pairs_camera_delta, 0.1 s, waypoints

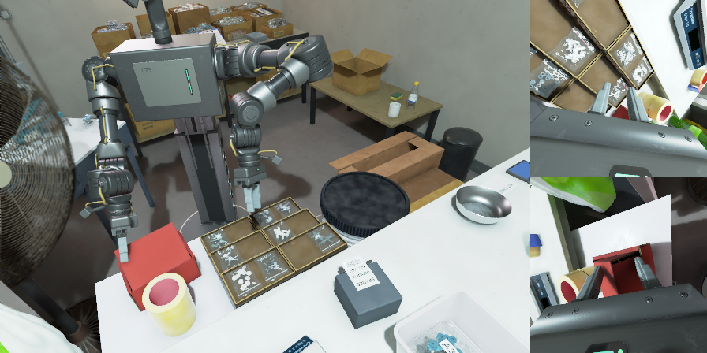R -410 225 870, 4 99 12, -46 -9 88, 57. L -33 87 887, 10 98 15, -45 18 -88, 30. Base. Camera 1618, -8 -78 -62

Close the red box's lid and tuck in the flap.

R: position x=-9 y=+6 z=+23 rotation rx=+3.8 ry=-1.8 rz=+1.8 grip=+19 | L: position x=+120 y=+1 z=-58 rotation rx=-21.0 ry=-16.2 rz=-4.3 | base forward=+0 left=+0 turn_left=+0.0
